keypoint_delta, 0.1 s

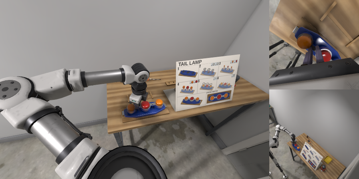R 18 458 323, -1 100 0, 41 0 91, 12. Base. Camera 533, 0 71 70, 100 0 0

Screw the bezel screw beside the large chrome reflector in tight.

R500500500505500511495500489 B500500500
